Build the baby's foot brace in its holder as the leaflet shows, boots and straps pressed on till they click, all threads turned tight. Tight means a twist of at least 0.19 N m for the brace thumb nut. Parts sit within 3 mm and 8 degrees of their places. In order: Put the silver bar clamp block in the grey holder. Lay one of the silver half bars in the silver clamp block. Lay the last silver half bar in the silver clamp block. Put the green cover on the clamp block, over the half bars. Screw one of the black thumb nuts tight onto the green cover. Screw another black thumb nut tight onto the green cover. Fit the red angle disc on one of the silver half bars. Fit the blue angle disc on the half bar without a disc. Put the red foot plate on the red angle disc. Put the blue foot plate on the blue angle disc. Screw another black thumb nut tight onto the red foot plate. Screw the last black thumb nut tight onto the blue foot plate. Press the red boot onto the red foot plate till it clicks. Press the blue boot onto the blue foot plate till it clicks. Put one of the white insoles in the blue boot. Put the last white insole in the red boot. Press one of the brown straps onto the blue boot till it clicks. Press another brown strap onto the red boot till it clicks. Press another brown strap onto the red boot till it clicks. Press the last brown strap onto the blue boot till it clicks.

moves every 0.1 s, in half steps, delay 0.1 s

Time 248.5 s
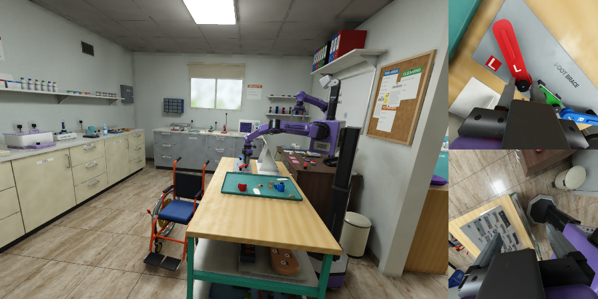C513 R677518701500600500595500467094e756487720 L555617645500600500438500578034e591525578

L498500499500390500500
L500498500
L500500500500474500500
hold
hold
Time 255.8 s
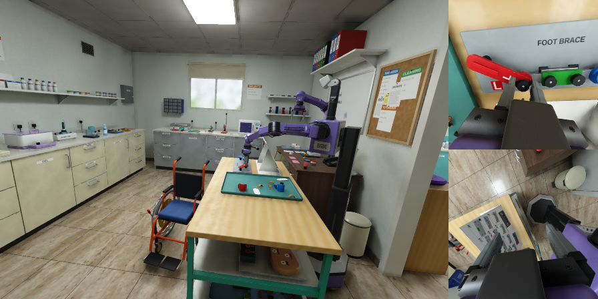C513 R677518701500600500595500467094e756486720 L555617645500600500537500593029e591530575

L500500500500628500500
L500500500500640500500
L500500500500646500500e501524490
L500500500500648500500
L500500500500650500500
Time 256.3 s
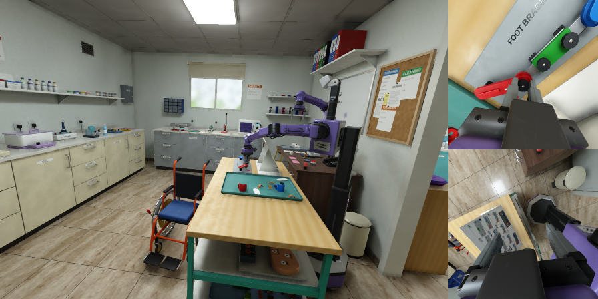C513 R677518701500600500595500467094e756486720 L555617645500600500593500537024e591533574

L500500500500650500500e502516491
L501500498500650500500
L501500498500650500500e501520493
L501500498500650500500
L500500500500650500500
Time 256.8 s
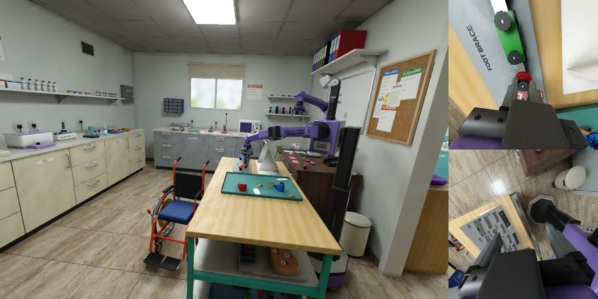C513 R677518701500600500595500467094e756486720 L555617645500600500580500440024e591537572

L500500500500650500500e504520493
L501500498500650500500
L501500498500642500500
L501500498500606500500
hold
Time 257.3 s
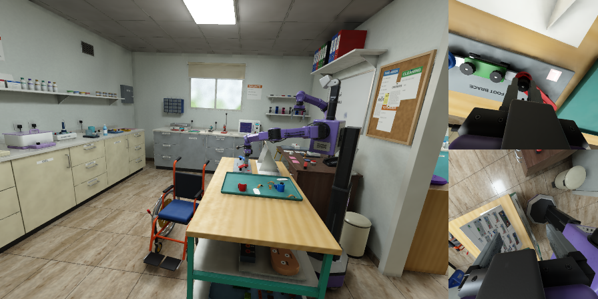C513 R677518701500600500595500467094e756486720 L555617645500600500493500400024e591540572

hold
L498500499500510500500
hold
hold
hold
